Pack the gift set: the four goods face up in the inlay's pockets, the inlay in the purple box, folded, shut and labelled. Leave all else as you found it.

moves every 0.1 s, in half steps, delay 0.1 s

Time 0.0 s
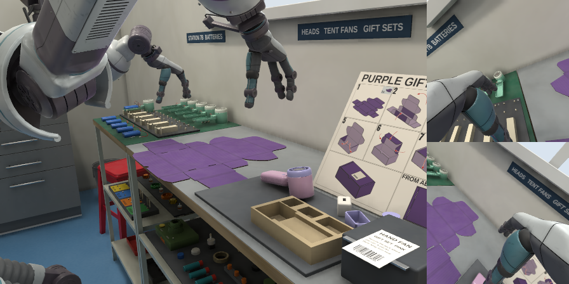C516 R532544490500600500570500572119t521486652i530630654m506630655e486465361 L458560630500600500430500429119t522514652i530370654m506370654e337555633

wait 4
R500498500 L500498500
R500488500e505504494 L500488500e510508495
R500474500e509502489 L500472500e517510489
R500456498e511494487 L500454500e523504484
R500446498e511486489 L500444498502500500500e525492486
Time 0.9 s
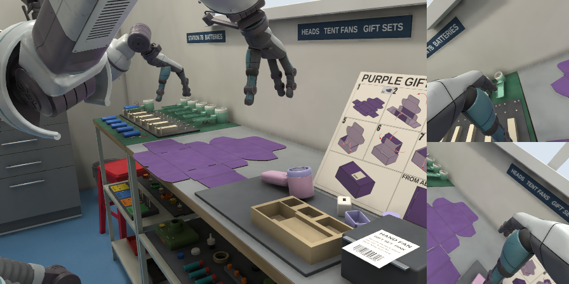C516 R532540490500600500570500572119t521486652i530630654m506630655e488465360 L458556630500600499430500429119t522514652i530370654m506370654e340555632

R500444500e509482491 L500444498e523486486
R500454500500500500500e509480493 L500454498e517482489
R500458500e510478495 L500458502e515478489
R500456502e510478495 L502458502e513476489
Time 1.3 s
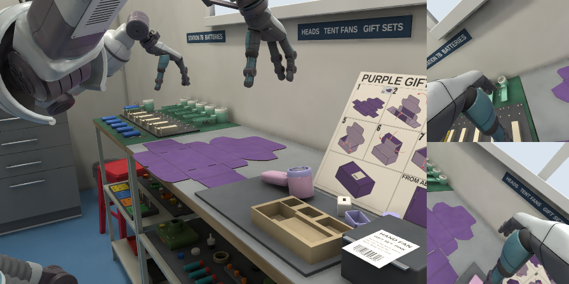C516 R532530490500600500570500572119t521486652i530630654m506630655e489462358 L458547630501600500430501429119t522514652i530370654m506370654e343553630

R500456502e510478497 L502456500e513476489
R500460500e510480495 L500460500e513478489
R500464500e512484495 L500464500e513484485
R500472500e516488497 L500474500e509488483
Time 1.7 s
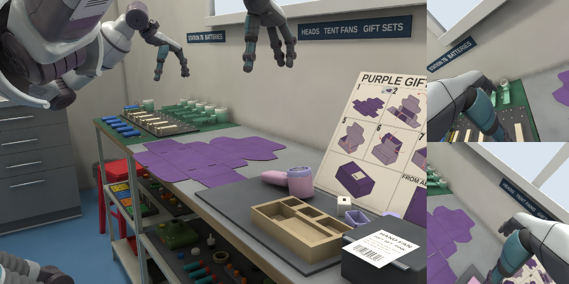C516 R532522490500600501570500572119t521486652i530630654m506630655e491458358 L458538630501600500430501429119t522514652i530370654m506370654e345548627

Re516498499 L500490500498500500500e511502483
L500502500e507508489
R500504500 Le506508498
hold
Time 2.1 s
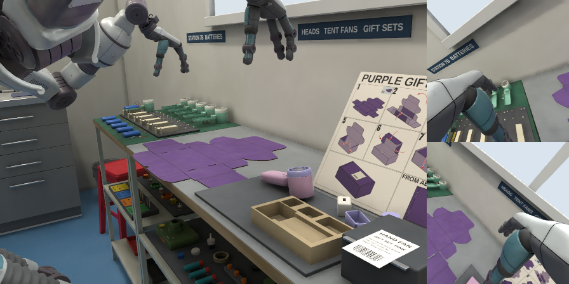C516 R532518490500600500570500572119t521486652i530630654m506630655e493457357 L458535630501600499430500429119t522514652i530370654m506370654e347548624

R500498500
hold
B498501498
B490505492
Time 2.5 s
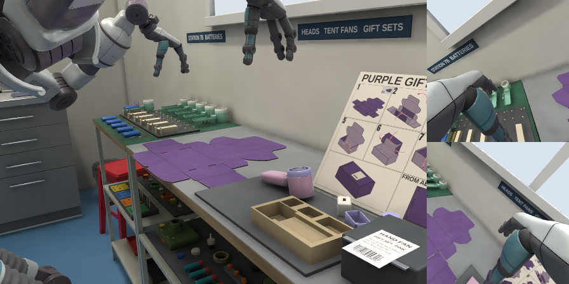C516 R532518490500600500570500572119t521486652i530630654m506630655e493457357 L458535630501600499430500429119t522514652i530370654m506370654e347548624

B478512481
B465519470
B454526461
B447530456
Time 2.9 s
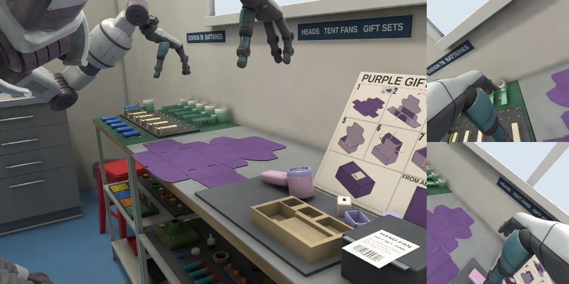C516 R526519481499600500573501568119t521486652i530630654m506630655e480457349 L459536624500600499427499432119t522514652i530370654m506370654e347548623

B443533452
B442534450
B443533451
B448530455
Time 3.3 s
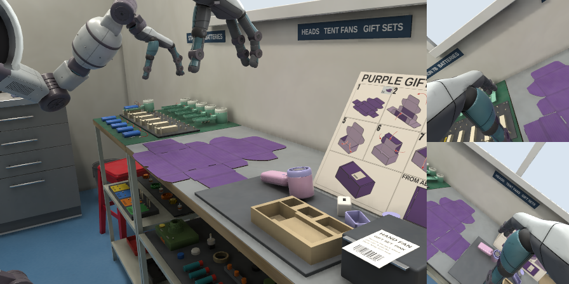C516 R501518453500600501581500558119t521486652i530630654m506630655e440457329 L453535604500600499419500442119t522514652i530370654m506370654e343548618

B455525462
B466520470
B478513481
L508506503500500502500 B490505491
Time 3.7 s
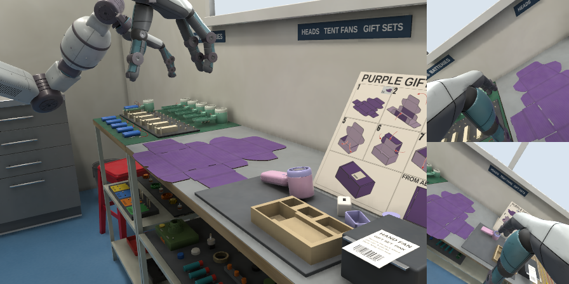C516 R475518432501600501588499548119t521486652i530630654m506630655e399457315 L446534587501600500412500452119t522514652i530370654m506370654e339548614

hold
hold
hold
L498498500
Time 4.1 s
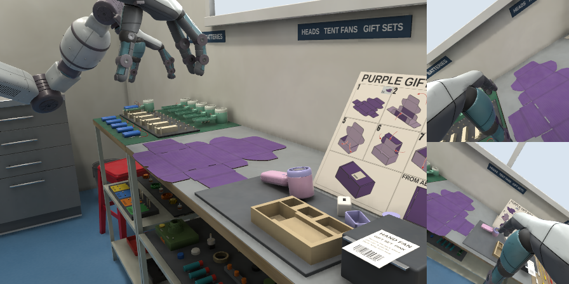C516 R475519430500600500588500548119t521486652i530630654m506630655e399457315 L447535586500600500412500453119t522514652i530370654m506370654e339548613

hold
hold
hold
hold
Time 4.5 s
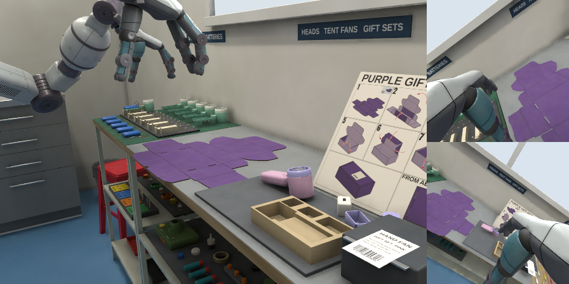C516 R475518431500600500588500548119t521486652i530630654m506630655e399457315 L446535586500600500412500453119t522514652i530370654m506370654e339548613

Lm500501500
Li498500500m500518500
Li495500500m500550485
Li493500499m502567457
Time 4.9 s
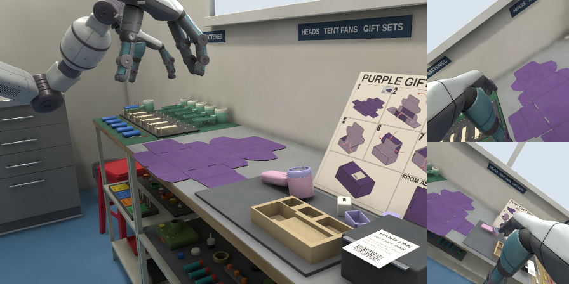C516 R475518430500600500588500548119t521486652i530630654m506630655e399457315 L446535586500600500412500453118t522514652i529370654m506380655e339548613

Li494500499m503555442
Lm503527454
hold
hold
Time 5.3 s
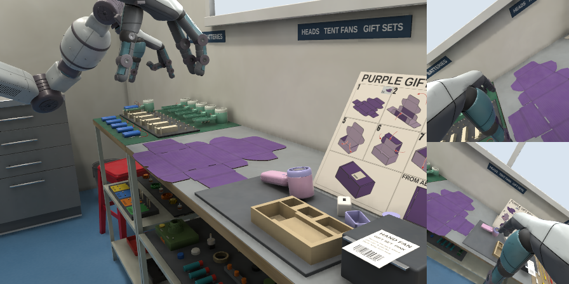C516 R475518430500600500588500548119t521486652i530630654m506630655e399457315 L446535586500600500412500453086t522514652i522371653m508444600e339548613

Lm500500498
Rm500499500
Ri498500500m500485501
Ri495500500m500447484
Ri493500499m502430455
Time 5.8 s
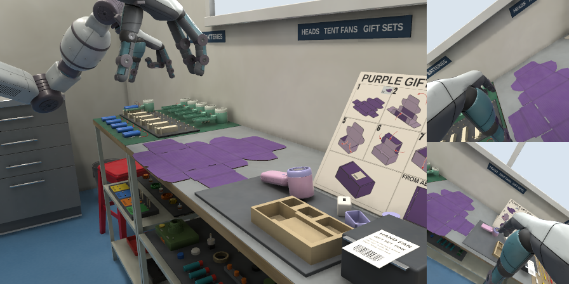C516 R475518430500600500588500548119t521486652i530630654m506627655e399457315 L446535586500600500412500453085t522514652i522371653m509446593e339548613

Ri494500499m503444445
Rm502475459
Rm501494482
Rm500498492
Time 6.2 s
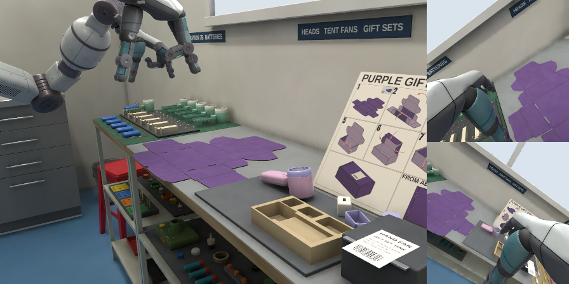C516 R475518430500600500588500548086t521486652i522629653m508556602e399457315 L446535586500600500412500453085t522514652i522371653m509446593e339548613

Rm500500494
hold
R502500500
R506502498
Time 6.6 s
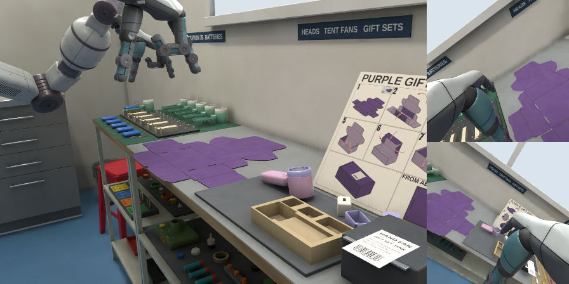C516 R475518430500600500588500548086t521486652i522629653m508554593e399457315 L446535586500600500412500453085t522514652i522371653m509446593e339548613

R510502495502498502500e504516496
R515504493e507526493
R519504490502496502500e509532493
R523506490502496502500e511536493
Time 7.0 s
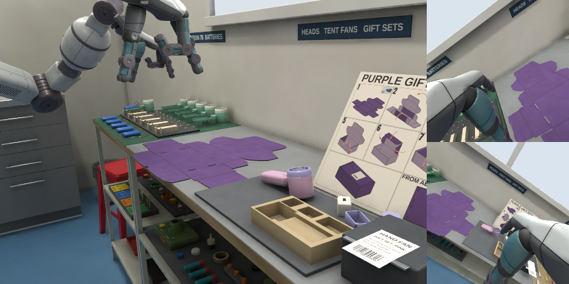C516 R477519430499600501588500548086t521486652i522629653m508555593e399460314 L446535586500600500412500453085t522514652i522371653m509446593e339548613

R527508490502496502500e515544493
R531512489502494502500e517548493
R535516489504494504500e522554496
R537520491504492504500e524560496
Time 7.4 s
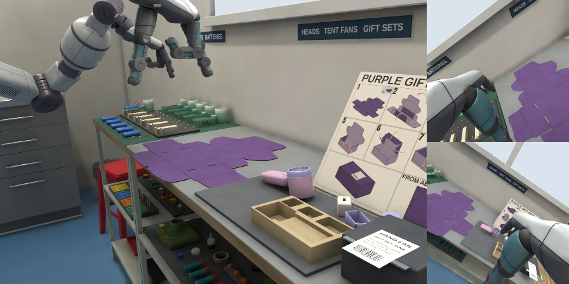C516 R483521427498600503586500552086t521486652i522629653m508555593e403471312 L446535586500600500412500453085t522514652i522371653m509446593e339548613

R539522491504490504500e528568500
R542526495504488504500e530572501
R542530499504486506500e535572507
R543536504504484506500e539574513
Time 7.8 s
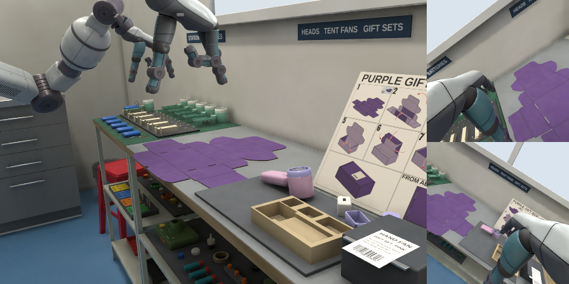C516 R489525426495600506582501557086t521486652i522629653m508555593e407481312 L446535586500600500412500453085t522514652i522371653m509446593e339548613

R545538508504484504500e544576516
R544542516504482504500
R544544524504478504500
R543550533504476504500e551578536
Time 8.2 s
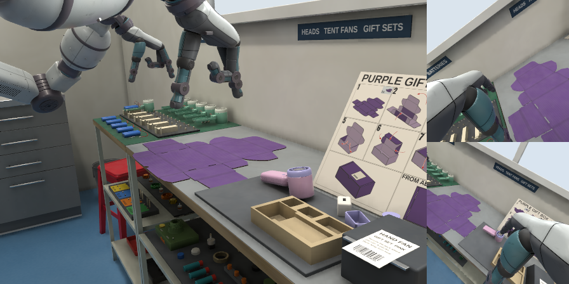C516 R499533428490599509574502568086t521486652i522629653m508555593e418500317 L446535586500600500412500453085t522514652i522371653m509446593e339548613

R542550541504474504500e554574544
R538548549504472504500e556568551
R535548557504470502500e559566559
R534548565504468500500e560562565
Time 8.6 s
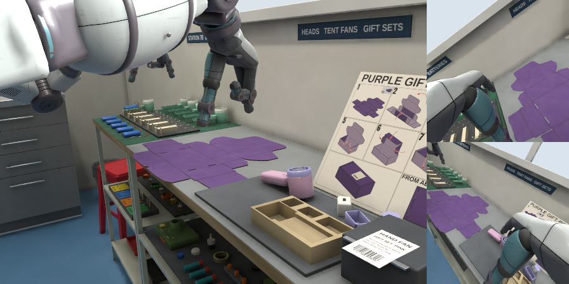C516 R506542435485598510562501579086t521486652i522629653m508555593e427511324 L446535586500600500412500453085t522514652i522371653m509446593e339548613

R530548574506468500500e560556571
R527544582506466500500e558548575
R521540589504466498500e559542581
R520534593504464496500e557536586
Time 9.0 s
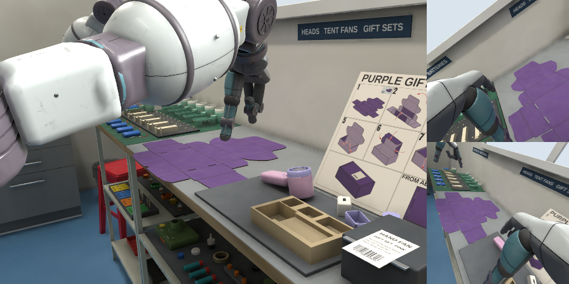C516 R513553452483598510539498592086t521486652i522629653m508555593e442525342 L446535586500600500412500453085t522514652i522371653m509446593e339548613

R514532595504464496500e556530590
R512526597505464494500e552522590
R506522600503464494500e548516590
R504518600503464492500e546510591
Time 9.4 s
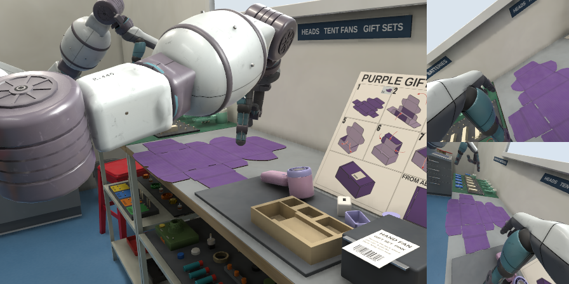C516 R516559471484598508515494599086t521486652i522629653m508555593e453530360 L446535586500600500412500453085t522514652i522371653m509446593e339548613

R500514596503466492500e544502591
R498510595503468492500e537500587
R496506591503468492500e533496586
R493506585503470492500e529494582
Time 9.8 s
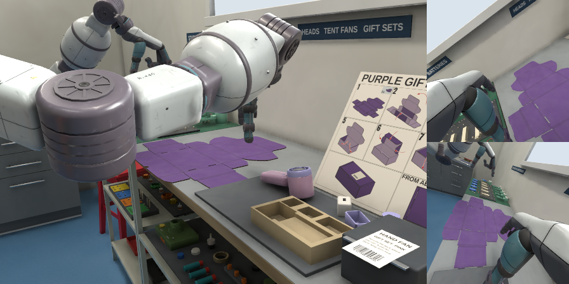C516 R516561488486599507493492599086t521486652i522629653m508555593e460530374 L446535586500600500412500453085t522514652i522371653m509446593e339548613

R495500581503472492500e524488576
R492498575503474492500e522486572
R492498569501476492500e518488567
R491496561501478492500e515486559
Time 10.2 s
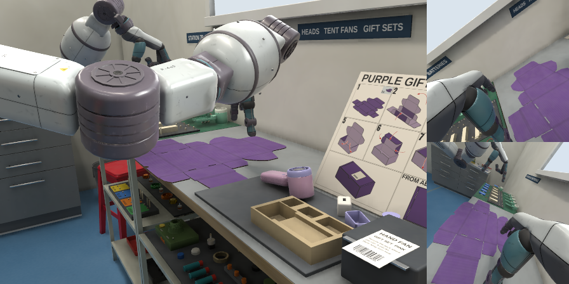C516 R515562506491599506471492595086t521486652i522629653m508555593e466528393 L446535586500600500412500453085t522514652i522371653m509446593e339548613

R491494555501480494500e513486555
R492494547501484494500e510486545
R493496539501486494500e507488538
R495496531502490496500e506488530
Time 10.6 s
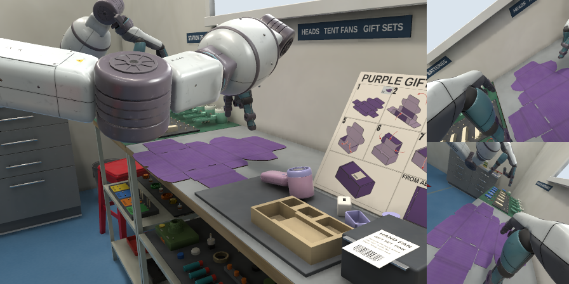C516 R514561517495600506458493590086t521486652i522629653m508555593e468525403 L446535586500600500412500453085t522514652i522371653m509446593e339548613

R496498522502492496500
R497498514500494498500
R499498508
hold
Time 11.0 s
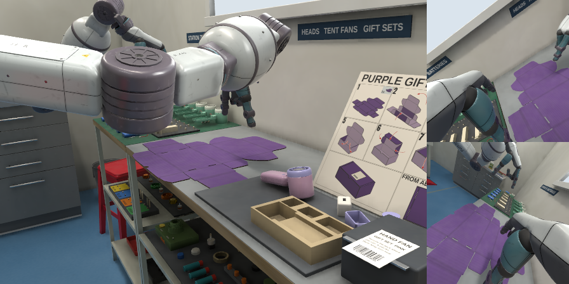C516 R513560521496600506453493588086t521486652i522629653m508555593e469524406 L446535586500600500412500453085t522514652i522371653m509446593e339548613

hold
hold
Rt500501500i499495501 L510508501500516500500t500499500i500505501
Rt500504501i499489502 L522518500500530498500t500496501i500511502
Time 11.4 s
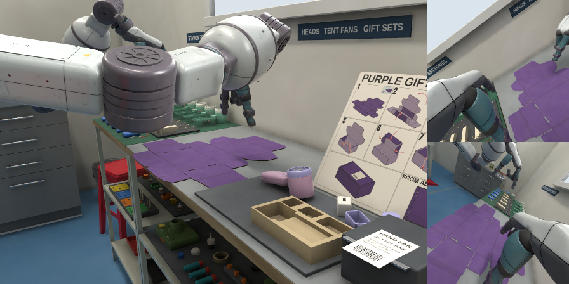C516 R513560521496600506453493588086t521486652i522629653m508555593e469524406 L446535586500600500412500453085t522514652i522371653m509446593e339548613

Rt500507501i500486502 L528524502500538498500t500493502i500514502
Rt500509501i500487501 L528522502500540498500t500491501i500513501
Rt500511500i500488500 L528520502498540498500t499489500i499512500
Rt500511500i500489500 L528522502498540496500t499489500i499511500
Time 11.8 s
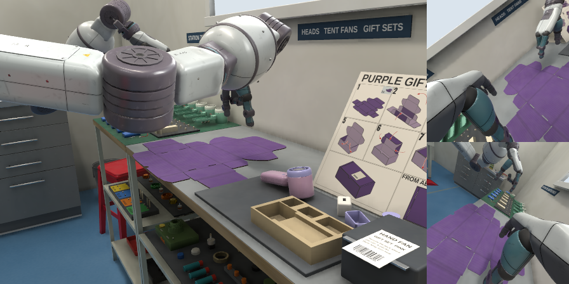C516 R513560521496600506453493588066t522497653i521612655m508555593e469524406 L453540586500600500402500482066t522503654i522389655m509446593e337550613

Rt499511500i500489494 L528522502498540496500t500490500i500511494
Rt499511500i500493495 L528522502500540496500t500490500i500508493
Rt500510499i500495493 L528522500500540496500t501490499i501504493
Rt501510492i501498494 L528524500498538498500t500490494i500502495
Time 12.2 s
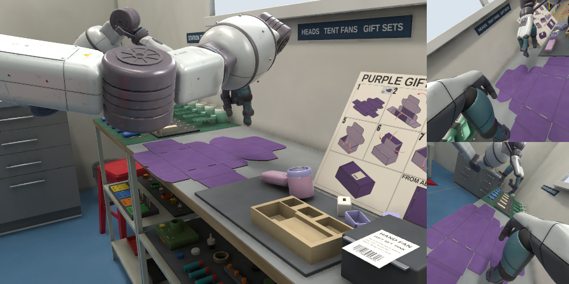C516 R513560521497600506453493588047t521510653i522600649m508555593e469524406 L458544586502600499400502509047t521491653i522400648m509446593e338551612

Rt502507496i501497498 L528522502498538498500t501493493i500501499
Rt501510501i502489496m500500497 L530522501500538498500t500494501i501508497m500500498
Rt499497503i500500499m501500500 L530522501500540496500t499504504i500500499m499500500
Rt500500495m500500501 L528522500498540498500t500501500m500500501
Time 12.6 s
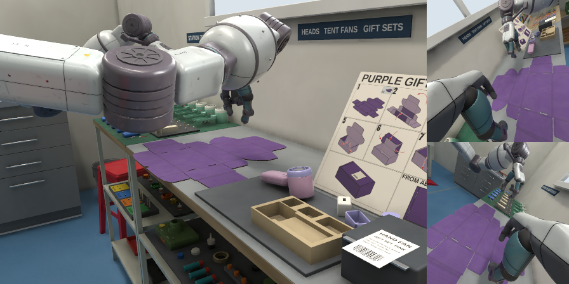C516 R513560521497600506453493588034t522519651i523593645m508555592e469524406 L463548586503600498405503532038t522484650i523405645m509446592e341552610

R500500500502500500500t500504494i500501500m500500501 L526522502498540498500t501497493i500498500m500500501
Rt500513494i501491499m500500496 L528522502500538498500t501488494i501507499m500500498
Rt500500498i500501500m501500500 L528522500500538498500t500499496i500499500m500501500
Rt500495498i499505501m500500501 L528522500500540498500t500502497m500500501
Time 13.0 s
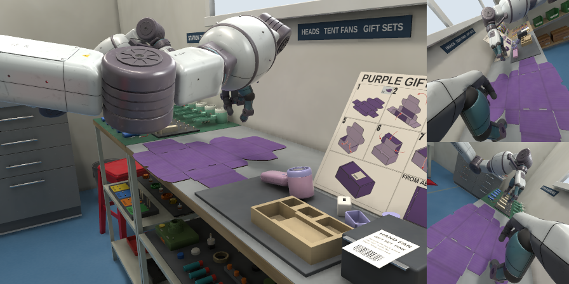C516 R513560522497600507453493588027t522525645i523591644m508555591e469524406 L469553586503600496418505557032t523479646i523406644m508446592e348552608

L530522499500540498500m500500501
L530522501500538498500
R500504500i500501500 L528524502500538498500
R500510500 L526530502500536498500
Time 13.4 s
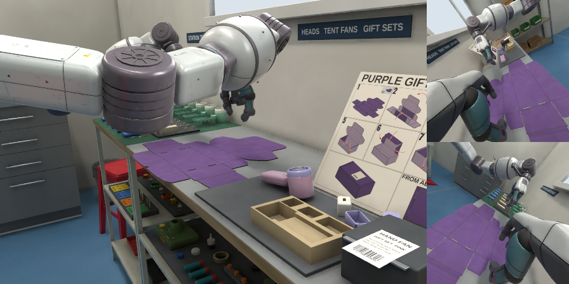C516 R513560522497600507453493588038t522518644i522598645m508555593e469524406 L475557586504600494437507577038t523482643i522402645m508446593e357550604

R500530502 L524546500500528498500
R500554506 L522566496500520500500
R499586510 L516590497502510500500
R499596514e491538511 L513598493502504500500
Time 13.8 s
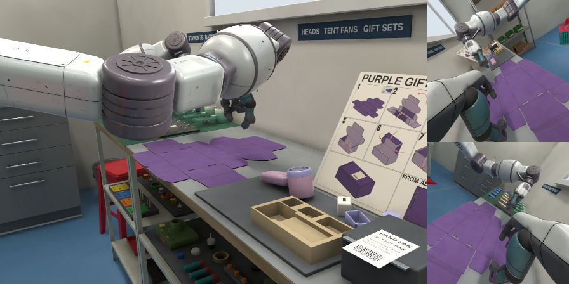C516 R513568522497600507453493588038t522518644i522598645m508555593e468527406 L479568585503600493452508588038t523482643i522402645m508446593e364549600

R499570510 L508570495
R500526504500500498500 L504526498
hold
hold
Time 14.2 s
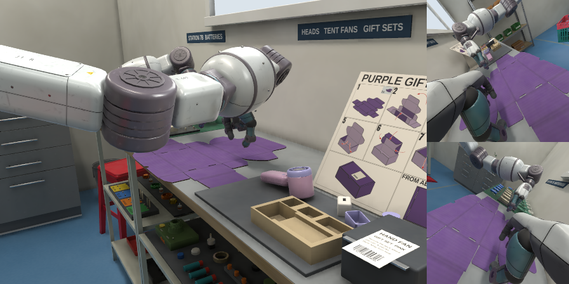C516 R513579524497600506453493588038t522518644i522598645m508555593e467532408 L481579584503600494453507588038t523482643i522402645m508446593e364554597

L498500500
hold
hold
R502502500 L500502502
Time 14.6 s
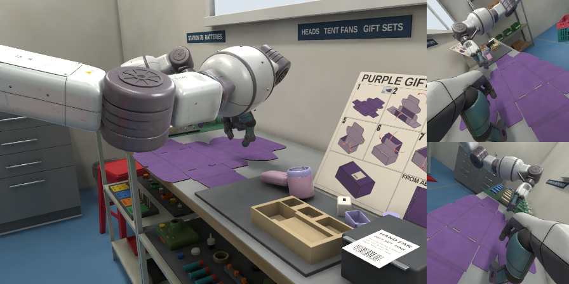C516 R513579524497600506453493588038t522518644i522598645m508555593e467532408 L481579584503600494453507588038t523482643i522402645m508446593e364554597

hold
hold
R500500502
hold
hold
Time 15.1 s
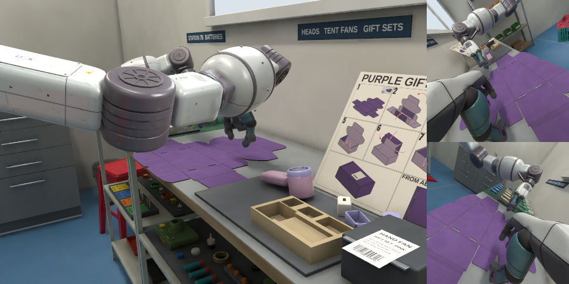C516 R513579524497600506453493588038t522518644i522598645m508555593e467532408 L481579585503600494453507588038t523482643i522402645m508446593e364554597

Le495484512
Le488466527
L500498502e485454535
Le485454535
